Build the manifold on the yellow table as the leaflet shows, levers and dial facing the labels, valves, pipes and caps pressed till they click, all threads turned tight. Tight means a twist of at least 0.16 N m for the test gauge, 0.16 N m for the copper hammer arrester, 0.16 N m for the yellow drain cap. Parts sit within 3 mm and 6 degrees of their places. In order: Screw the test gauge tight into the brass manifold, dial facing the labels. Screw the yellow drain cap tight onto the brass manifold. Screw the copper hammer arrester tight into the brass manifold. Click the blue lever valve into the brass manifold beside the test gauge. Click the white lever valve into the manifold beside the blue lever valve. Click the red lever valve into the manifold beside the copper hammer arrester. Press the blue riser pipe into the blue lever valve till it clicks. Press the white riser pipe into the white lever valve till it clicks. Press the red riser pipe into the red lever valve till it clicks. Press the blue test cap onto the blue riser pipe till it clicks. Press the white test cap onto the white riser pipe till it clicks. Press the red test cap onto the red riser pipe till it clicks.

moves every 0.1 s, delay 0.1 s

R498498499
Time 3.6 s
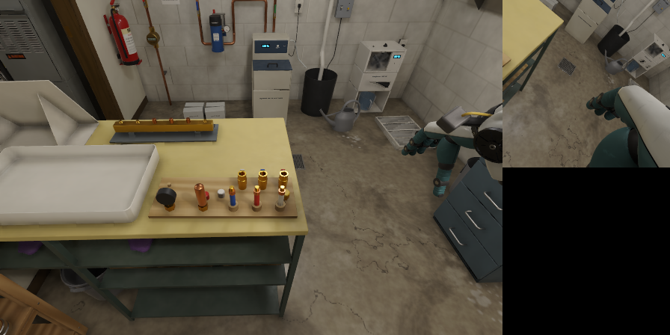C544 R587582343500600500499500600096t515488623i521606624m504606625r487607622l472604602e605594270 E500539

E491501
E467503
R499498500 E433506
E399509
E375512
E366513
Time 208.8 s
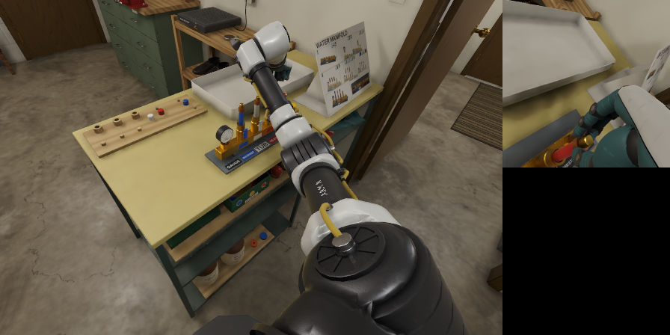C547 R521599439502600506529493595010t515533624i523558626m506560625r490543556l478542551e534584341 E450544

R502504498t503527489i497486494m500486494
R501505498
R500508498
R500509498
R500513497
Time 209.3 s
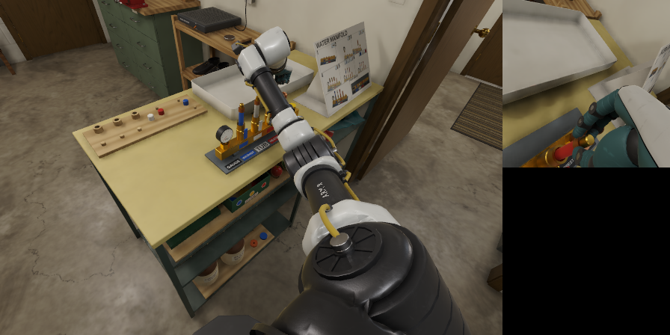C547 R522602440502600507529493595009t514535624i524556625m506560625r490543556l478542551e536586341 E450544

R500517498
R500520498
R500521499
hold
hold
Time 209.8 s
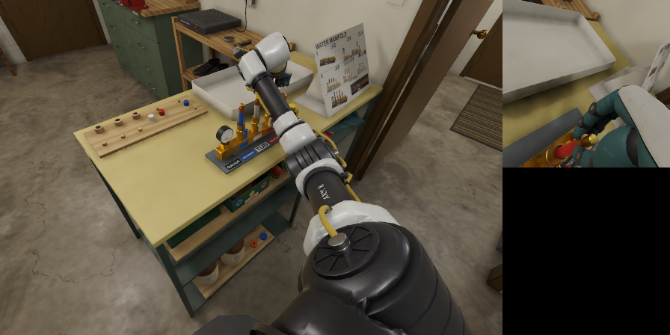C547 R522603441502600509529491595008t515535624i524555624m506560625r490543556l478542551e537587342 E450544

hold
R498518498t504529487i497487495m500484493
R498520498t504530487
hold
R499520499
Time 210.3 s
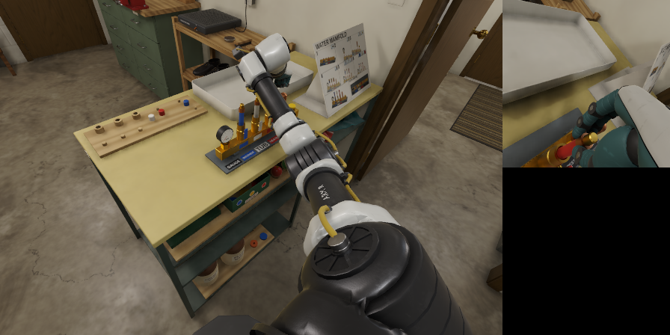C547 R522604441502600509529491595008t515535624i525555625m507561625r490543556l478542551e537587342 E450544

hold
hold
R499507498
R500496497
R500495498
hold
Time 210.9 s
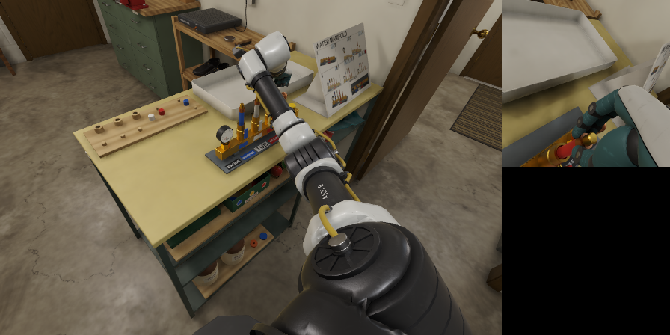C547 R522603440502600507529493595008t516535624i525555625m508561625r490543556l478542551e537586341 E450544

hold
R500496496
R500496497
Rt501516494i497493497m499491496
R500495498t500500499i500499500m500499500
Rt500498500i500502500m500502500
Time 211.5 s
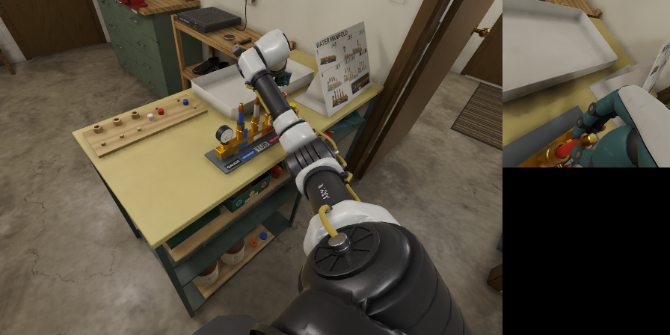C547 R522603439502600506529493595009t516535624i525555625m508561626r490543556l478542551e537586340 E450544

Rt500496500i500504500m500504500
R500491498t500491500i501512499m500509499r500499502l500499501
R500483498t500491500i501514499m499509499r500497503l501497503
R502476499500502500500t500493500i499511500r500498506l501498505
R505471501500505500500i498504501m499501500r500499504l500499503
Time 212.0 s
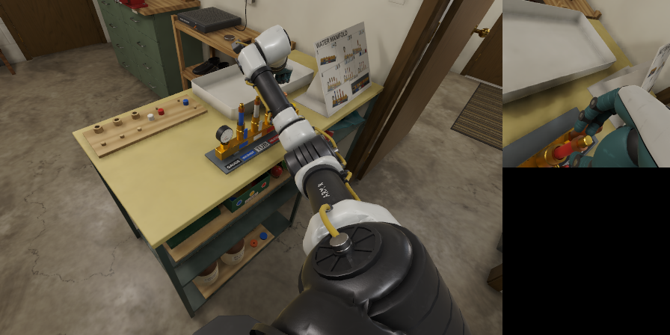C547 R522600439502600507529493595028t515526624i526567625m507570625r490541558l478540552e536585341 E450544

R510475503499508501500r500500503l500500502
R514485506499510501500m500498500r500500502l500500503
R514495505499508500500r500500502
R508498502r500500502l500500503
R503498499500501500500r500500502l501500502
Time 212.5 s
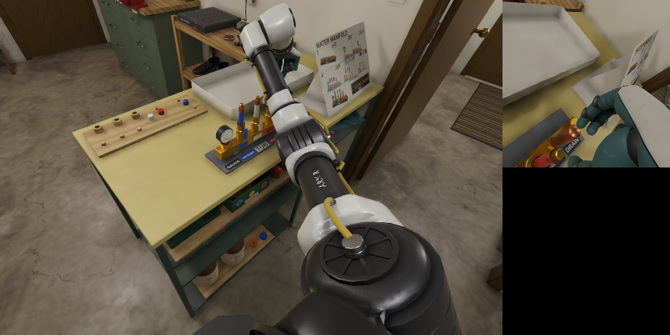C547 R527591441502600505541495591033t515523624i524571625m507571625r490540563l478539557e530578344 E450544

Rr500500502
Rr500500502
B500499501
B504494509
B511484523
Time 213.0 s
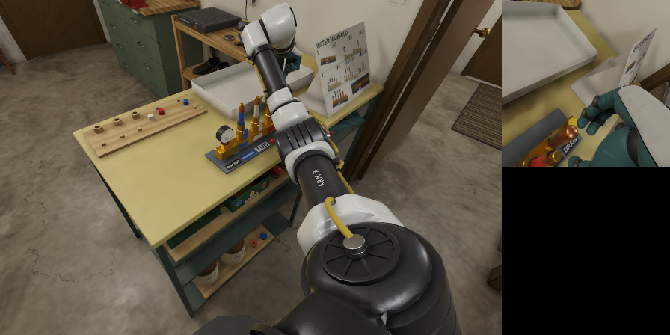C547 R527591442502600505542495591033t515523624i524571625m507571625r490540566l479539559e530577344 E450544

B519472540
B527461555
B532454566
B536450572
B536451572
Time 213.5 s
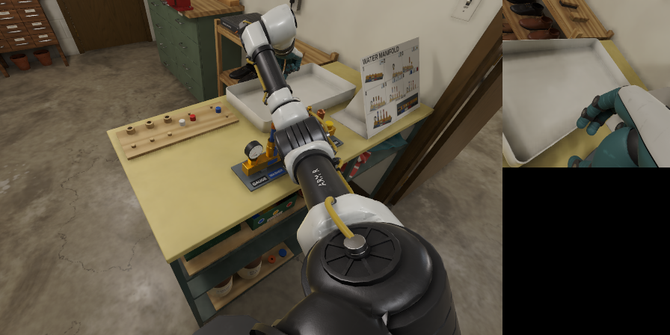C547 R528591442502600504542495591033t515523624i524571625m507571625r490540566l479539559e532577341 E450544

B534454568
B530459561
B523468548
B515478533
B507490515
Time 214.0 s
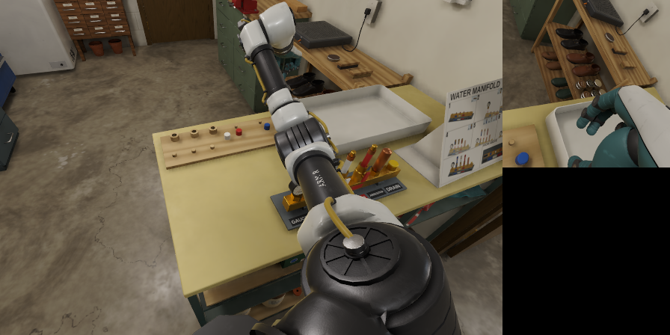C547 R527591441502600504542495591033t515523624i524571625m507571625r490540566l479539559e531578341 E450544

hold
hold
hold
hold
hold
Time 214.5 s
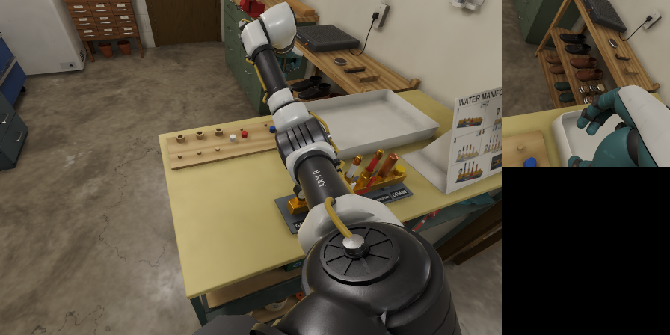C547 R527590442502600505542495591033t515523624i524571625m507571625r490540566l479539559e530578345 E450544

hold
hold
hold
hold
hold
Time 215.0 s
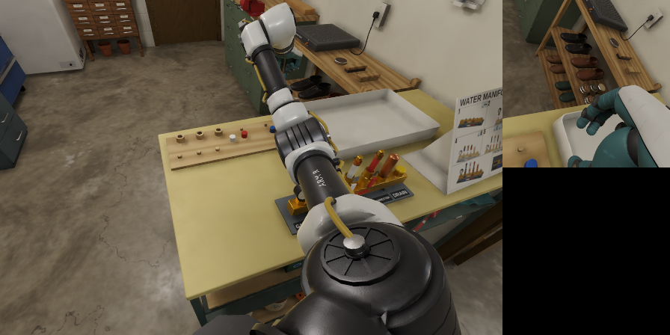C547 R527591442502600505542495591033t515523624i524571625m507571625r490540566l479539559e530577344 E450544

R500512499
R500526499
R501539499
R501542499
R500545498
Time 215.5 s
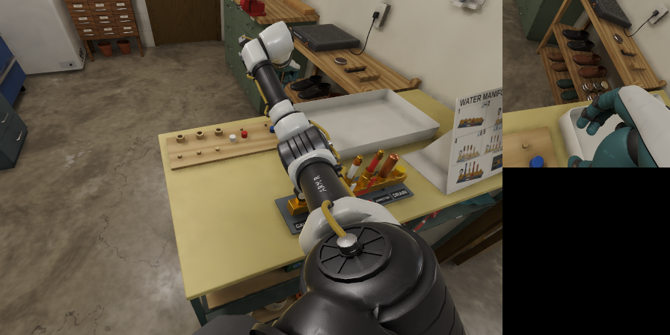C547 R528603442502600505542495591033t515523624i524571625m507571625r490540566l479539559e532582343 E450544

R500546498
R501545498
R500544499
R500538499
R500530498
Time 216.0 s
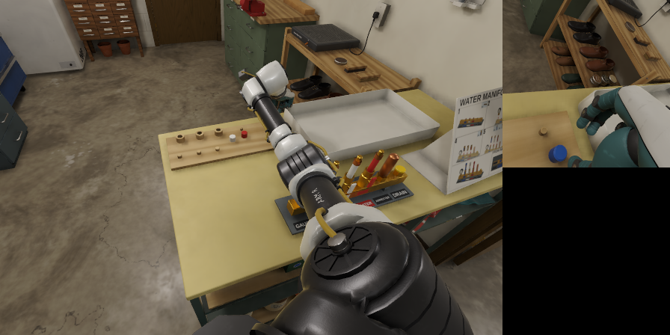C547 R528627442502600504542495591033t515523624i524571625m507571625r490540566l479539559e533590339 E450544

R501515498
R501504498
hold
hold
R499510497
R498521496500501500500t500504500i499494500m500495500
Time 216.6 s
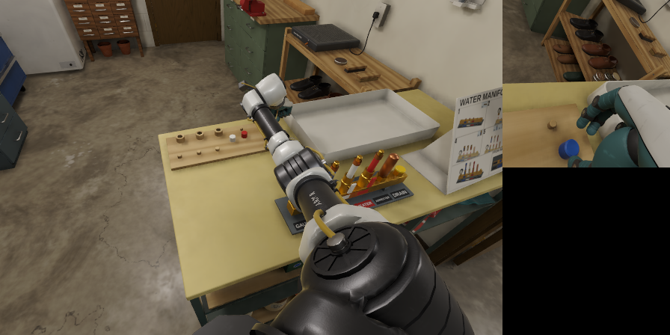C547 R528633442502600505542495591033t515523624i524571625m507571625r490540566l479539559e532592337 E450544

R498518496
R500505498i500494500m500495500
Rt500503500i500494500m500495500
Rt500503500i500494500m500495500
Rt500503500i500494500m500495500
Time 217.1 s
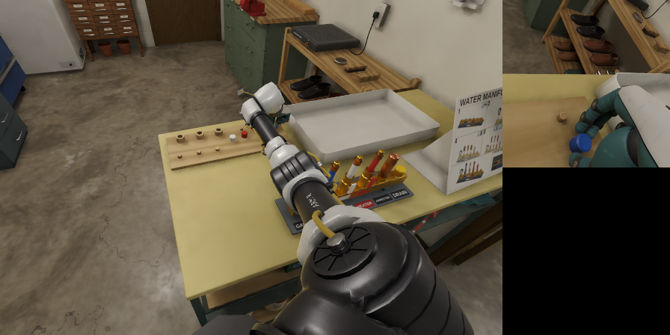C547 R527640442502600504543495590022t515527624i524563626m507564625r490540566l479539559e530593337 E450544

Rt500499500i500494500m500495500
Rt500503499i500498499m500499499
Rt500510498i499497498m499498498r500501498l500500498
Rt501516496i499496498m499496498r500500497
R500496498i499494498m500495498r500500497l501500497
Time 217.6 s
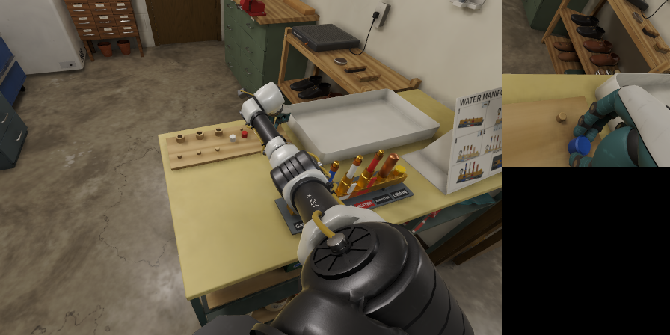C547 R527640442502600504543495590017t515528624i524559625m506561625r490540566l479539559e530593337 E450544

R500487498i499493498m500493498r500500497
R500476498i498492498m500492497r500500497l501501498
R500464497500498500500t501513497r500500497l500500498
R500457496500497500500r500500497l500500498
R499451495500496500500
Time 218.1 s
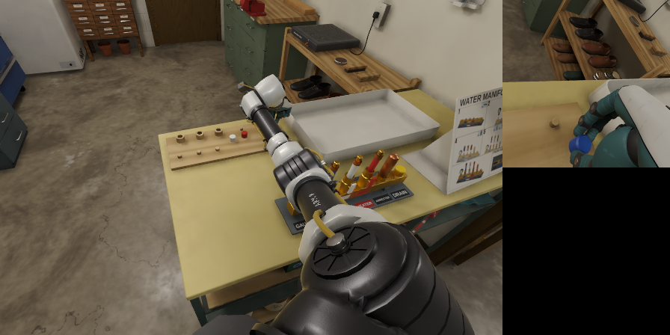C547 R527632442502600505542495591015t515529624i524558626m506561625r490540561l479540555e532592337 E450544

R498447494500496500500r500501497l500501498
R497446492500496500500
R496446489500496500500
R494448486500496500500r499501499l500501498
R493449484500495500500
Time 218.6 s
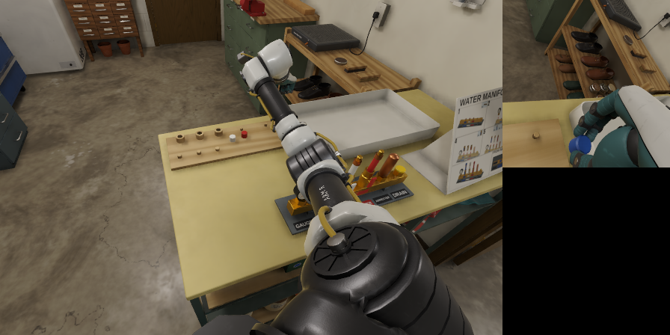C547 R526607439502600505536495593015t515529624i523558626m506560625r490541557l479541553e538587340 E450544

R493456484500496500500
R494465486500497500500m500494497r500501499
R496479490
hold
hold
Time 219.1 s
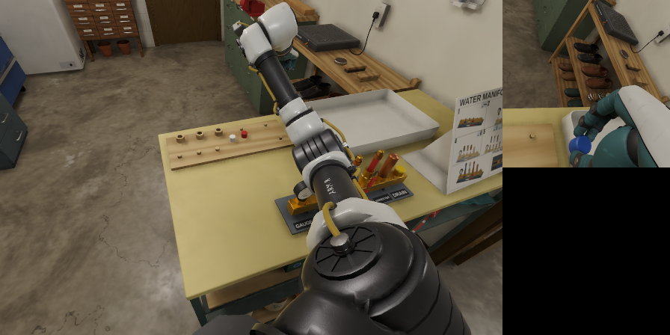C547 R523588433502600506530494595015t515529624i523558626m507560625r490542556l478541551e540582342 E450544

hold
hold
B498502499
B492507497
B484515494
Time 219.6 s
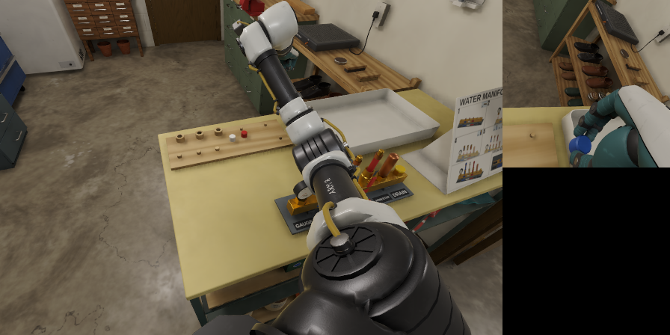C547 R523588432502600505530495595015t515529624i523558626m507560625r490542556l478541551e540582341 E450544

B475523491
B466530488
B460536485
R501497498500500501500 B455541483
B453544482
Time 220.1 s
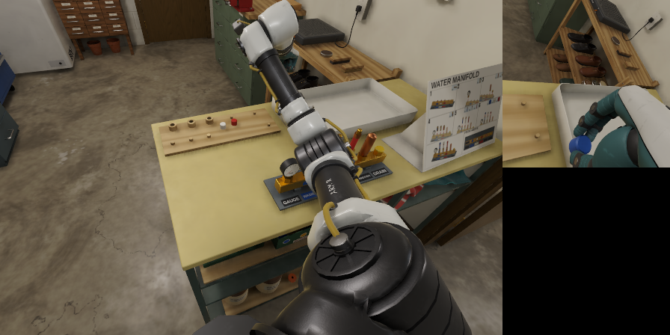C547 R523587432502600505530494595015t515529624i523558626m507560625r490542556l478541551e540582344 E450544

B451545482
R500499498t502515496m499494498r500501500 B452544482
B454542483
B457539485
B460534490
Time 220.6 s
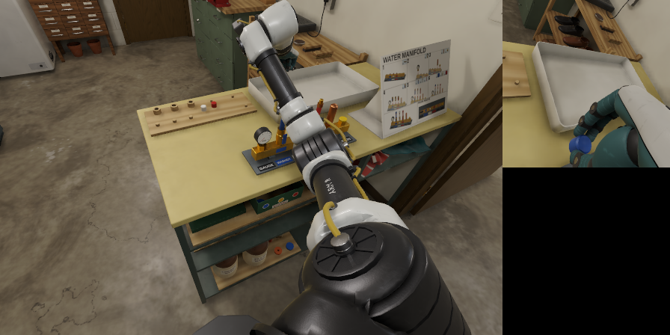C547 R521588432500600505530496595015t515530624i523558626m506561625r490543556l478541551e533583343 E450544

Rt501512496i499493497m500494498 B468529489
Rt501509498i499495498m500496499 B478522490
Rt501510497 B487513493
hold
hold
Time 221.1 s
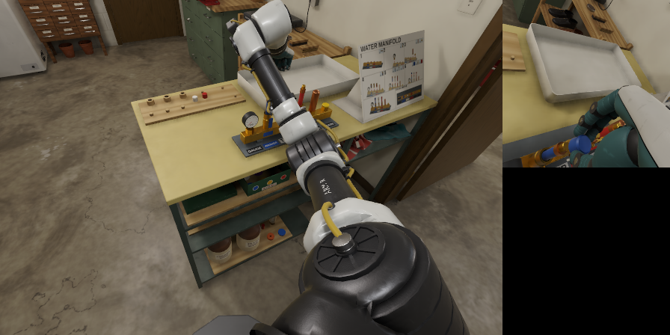C547 R518587432501600505530495595016t515529624i523559626m506561626r490543556l478541551e531583343 E450544

hold
hold
hold
hold
hold
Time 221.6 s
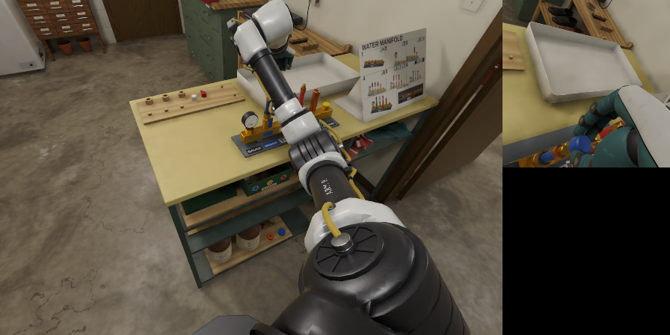C547 R519587430501600505530495595016t515529624i523559626m506561626r490543556l478541551e533583340 E450544

hold
hold
hold
R497507501
R496514502
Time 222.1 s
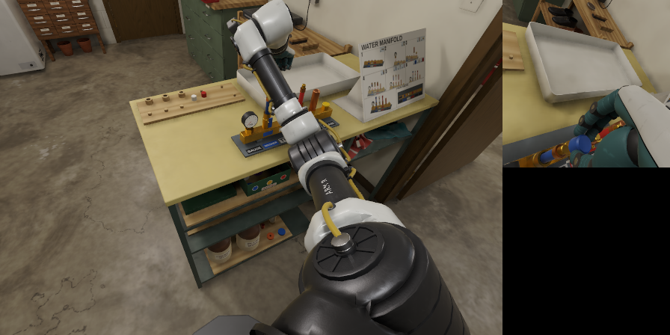C547 R519588430501600505530495595016t515529624i523559626m506561626r490543556l478541551e533583340 E450544

R496517502
R497514501
R498512500
R498510500
hold
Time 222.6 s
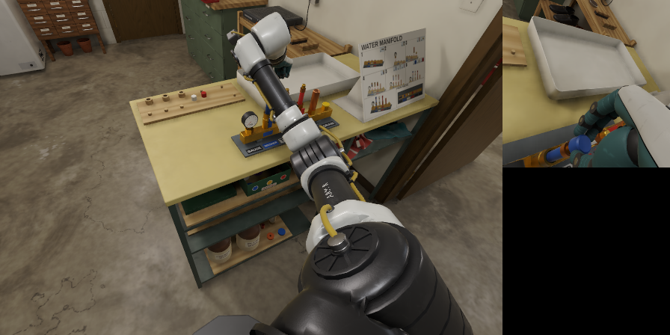C547 R518595431501600505530495595016t515529624i523559626m506561626r490543556l478541551e535586338 E450544

R497502500
R497501500
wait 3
Rt500509498m500495498
R496502501
R495503501
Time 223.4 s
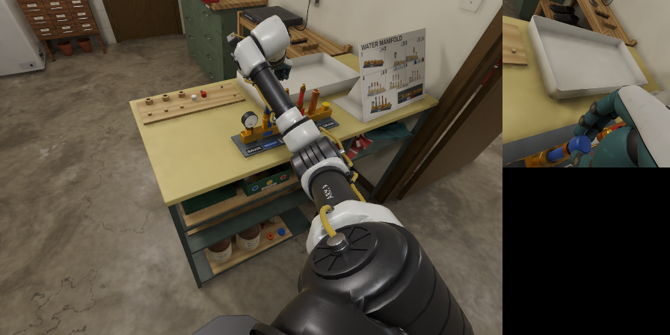C547 R518596431501600505530495595016t515529624i523559626m506561626r490543556l478541551e535586338 E450544

hold
hold
hold
R497504501
R496506502t500508498i500496499m500496498
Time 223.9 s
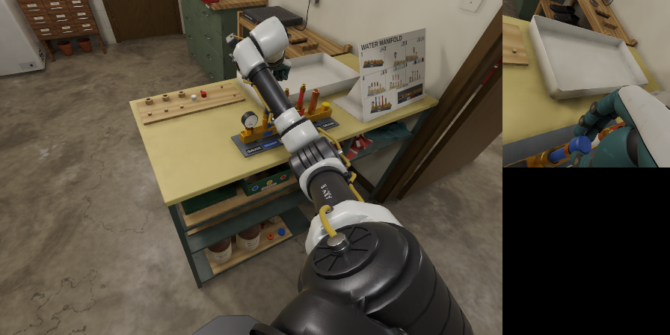C547 R518596432501600505530495595016t515529624i523559626m506561626r490543556l478541551e534587338 E450544

Rt500503500i500499500m500499500
R497501501500500499500t500499500i500501500m500501500
Rt500497500i499503500m500503500
R497499500t500495500i500505500m500505500
R498493500t501493500i500511500m500509500r500498503l500500503
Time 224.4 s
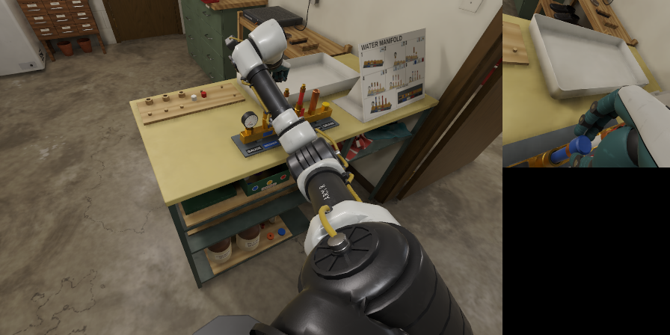C547 R517598432502600505530495595021t514526624i523561626m506563626r490543556l478541551e533587338 E450544

R498487500t501497500i500509500m500506500r500497504l500499503
R498487499t500501500i500505500r500498506l501498506
R498493498t500502500l500499503
R498498498500500500500l500500503
Rr500500502l500500502
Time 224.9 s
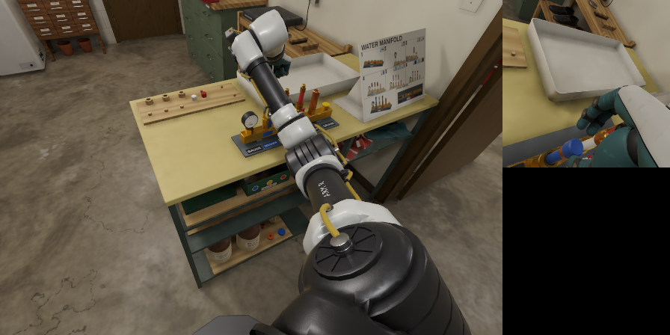C547 R517593432502600505530495595032t515523625i523570626m506570626r490540563l478540556e532585339 E450544

Rr500500502
Rt500506500i500494500m500494500r500500503l501499502
hold
Rt500505500i500493500m500494500
Rt500505500i500493500m500494500
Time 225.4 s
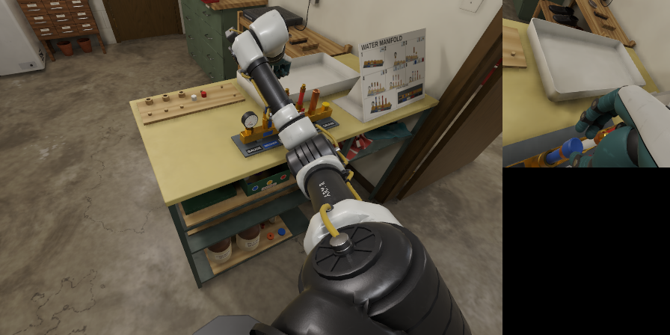C547 R517593432501600505530495595021t515529625i524565626m506565626r490540566l479539559e532585339 E450544

Rt500504500i500494500m500494500
Rt500505500i500493500m500494500
Rt500505500i500493500m500494500
Rt500505500i500493500m500494500
Rt500505500i500495499m500494499
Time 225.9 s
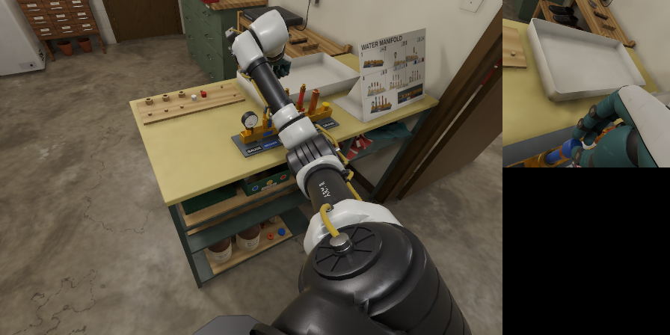C547 R517593432501600505530495595005t515535625i524554626m506555626r490540566l479539559e532585339 E450544

Rt500505500
R497502500t500505500
R497508500t500504498i500498499m500498499
R497515500t500508497i499496499m500496499r500500498l500500499
R498516499i499495499r500500497l501500497
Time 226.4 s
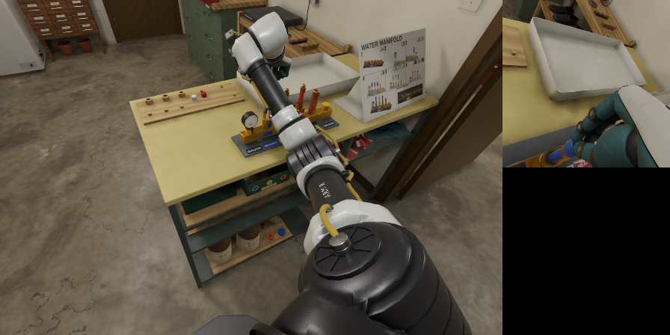C547 R517594432501600505530494595000t515540624i524550625m506550625r490540566l479539559e532586339 E450544

R498519500t501507498i499495499r500500497
R497523501r500500497l500500497
R497526502l500501498
R497526502r500501498
R497524502
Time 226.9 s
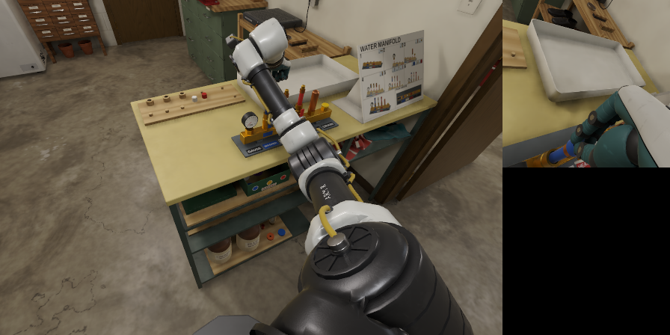C547 R517595434501600508530492595000t515541624i524548625m506548623r490540561l479540555e534587340 E450544

R497515501
R497506500
R497504500
R497504499
hold
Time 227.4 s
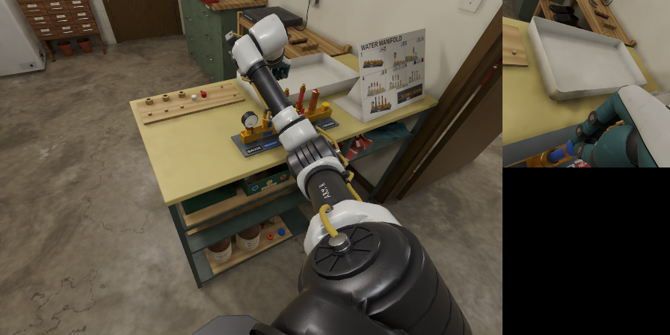C547 R517595432501600505530495595000t515540624i524548625m506547624r490541561l479540555e533586339 E450544

hold
Rt501507498i499499499
R497501500t501508498i498498499m500499500
R497495500t501510496i498497498m500498499r500501499l500501499
R498489501500498500500t501507497i499498499m500500499
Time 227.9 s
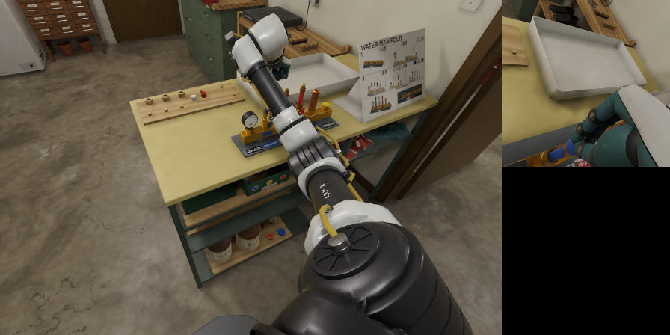C547 R517594431501600505530495595000t515541624i523549625m506548625r490541561l479540555e533586339 E450544

R499484502500495500500t500497499i501507500m500508500r500500502l500500502
R501485507500491500500t500485501i502518501m500518501r499500503l501498503
R503491515500487500500t500481501i500518500m500520501r499501503l500499503
R505497519500485499500i499514500r500500502
R505501518500486499500r500500502l500500502
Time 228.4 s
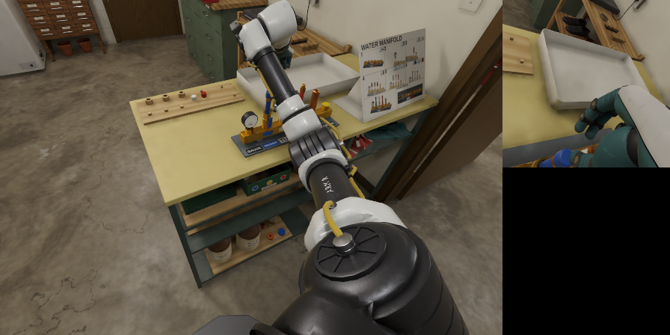C547 R519588436500600505517495598025t515527624i524567625m507567625r490542563l479539557e533582341 E450544

R502502512500490500500
R500501505i500501500r500499501
Rr500499501l500500501
hold
R497501499
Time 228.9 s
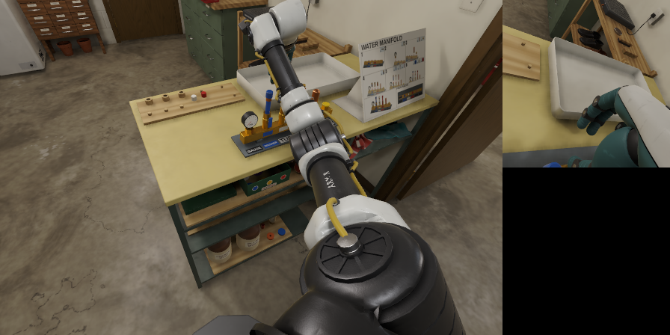C547 R520589440500600505505495600033t515522624i523571625m506571625r490541565l478539559e533578342 E450544

hold
B505496504
B513490511
B523483519
B532477526
B541472533
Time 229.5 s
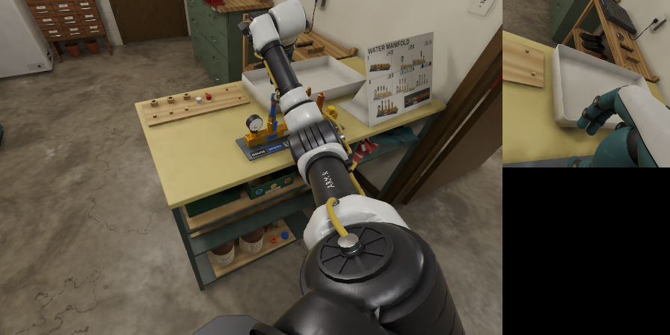C547 R520588441499600505505495600034t515522624i523571625m506571625r490541566l478539560e531578344 E450544

R497501501500499499500 B546469537
B549466539
B550466541
R499500499 B548468540
B544471537
